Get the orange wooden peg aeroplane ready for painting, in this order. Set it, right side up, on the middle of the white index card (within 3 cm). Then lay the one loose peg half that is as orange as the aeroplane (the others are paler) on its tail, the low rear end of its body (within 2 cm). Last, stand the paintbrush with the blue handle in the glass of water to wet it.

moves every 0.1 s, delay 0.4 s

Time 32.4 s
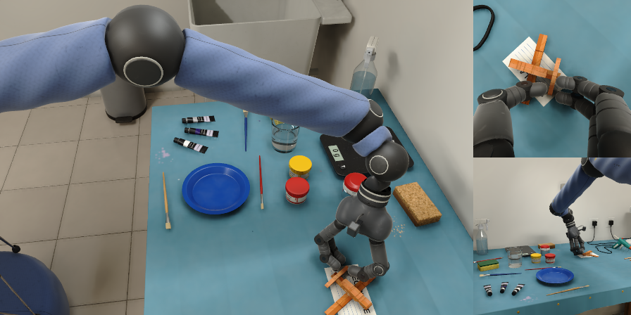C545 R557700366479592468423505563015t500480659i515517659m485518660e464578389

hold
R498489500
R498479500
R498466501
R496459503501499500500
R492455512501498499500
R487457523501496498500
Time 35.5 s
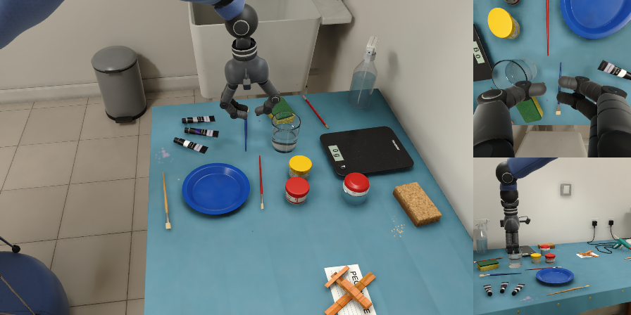C545 R509676471510599497401510505018t500479659i515519660m485519660e449540388

hold
R498497500
R498500500
R499509498500500501500
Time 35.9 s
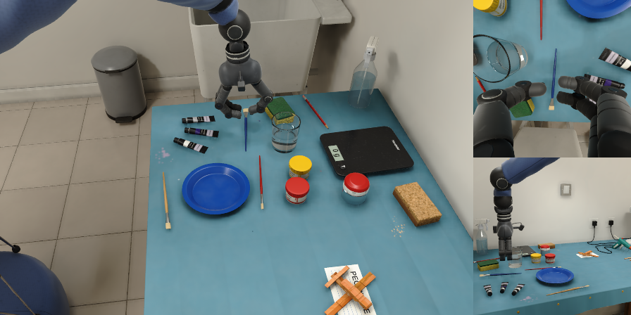C545 R506682478510599500401510501018t500479659i515519660m485519660e451544392

R500519497500500502500
R500529496500500502500
R500533497501500502500
R499532498
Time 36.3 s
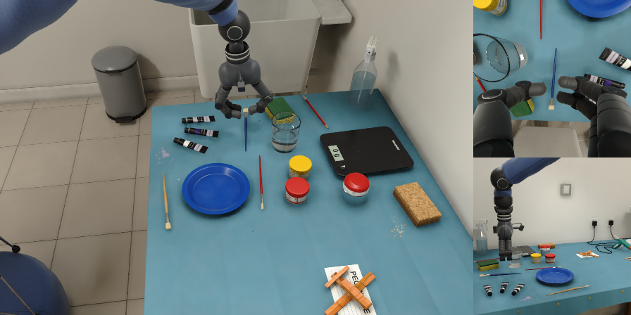C545 R505682478510599500401510501018t500479659i515519660m485519660e451544391

R499527499
R498520500
R498514500
R498507500
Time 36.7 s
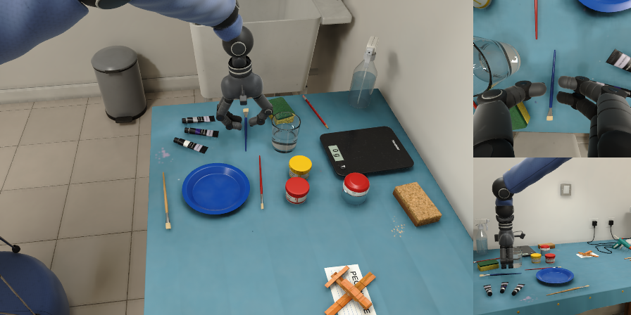C545 R506692477508600500400508501018t500479659i515519660m485519660e454550393

hold
Ri500502502m500502502
hold
Rt500505500i500499502m500499502
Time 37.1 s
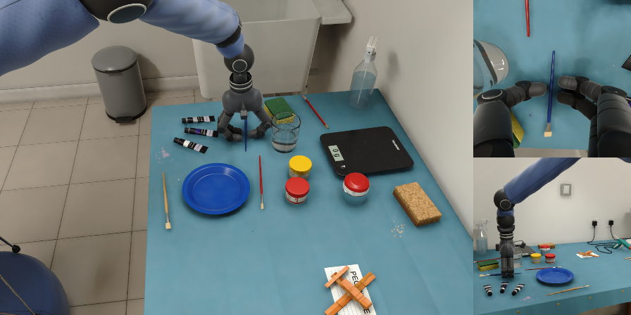C545 R506703477507600501400507501017t500479659i515518659m485518659e456555395

R500501500i500497502m500497502
R500499500t500505500
Rt500504500i500497501m500497501
Rt500504500i500496501m500496501
Rm500496501
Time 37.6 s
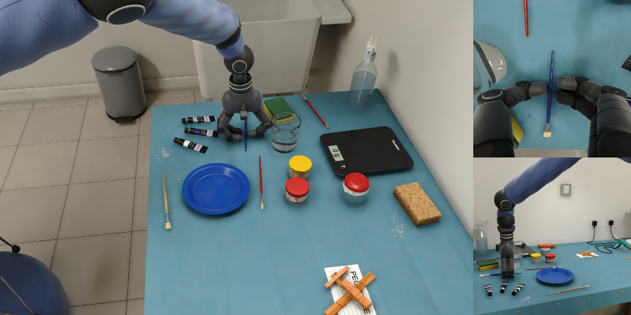C545 R505703477506600501400506501016t500480659i515518658m485518658e456555395

Rt500504500i500496501m500496501
Rt500504500i500496501m500496501
Rt500504500i500496501m500496501
Rt500500499i500501500m500501500
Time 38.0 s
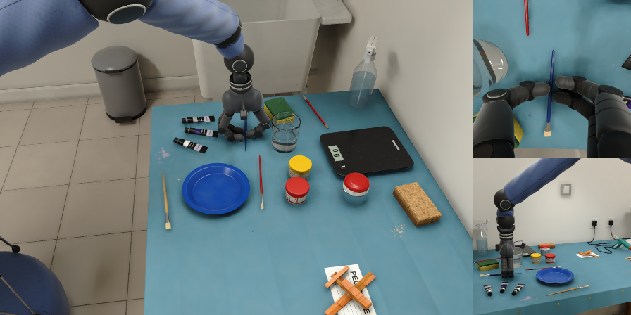C545 R506703477506600501400506501007t500485659i515514659m485514659e456555395

Rt500501498i500499499m500499499
hold
R499499499t500503499i500498500m500498500
R499494499
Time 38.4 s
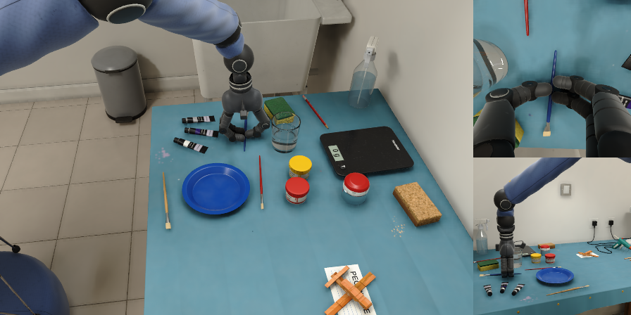C545 R506703477507600501400507501000t500488659i515510660m485510660e456555395

R499488499
R499480500
R499474500
R499468500
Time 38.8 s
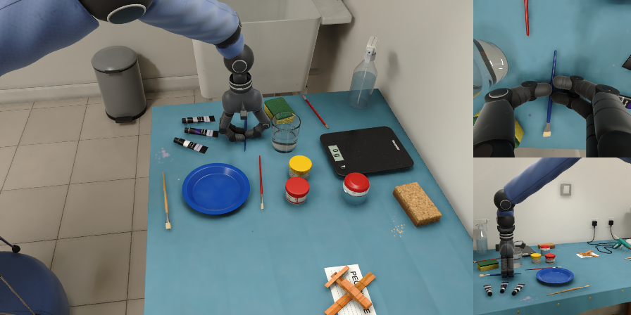C545 R506703477507600501400507501000t500488658i515510659m485510659e456555395

R500463500499499500500
R504457499497493500500e491482504
R508455498495487500500e489481510
R514460497493480500500e492488515
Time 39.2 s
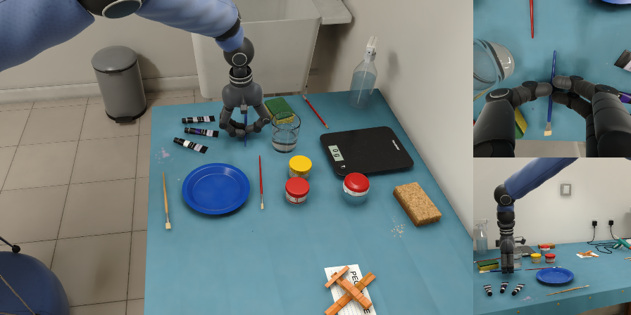C545 R506697477507600501400507501000t500489659i515510660m485510660e454551393

R518468496492475499500e497497517
R519476495491473498500e501504515
R519482494491473497500e502506514
R518484494490473496500e501504515
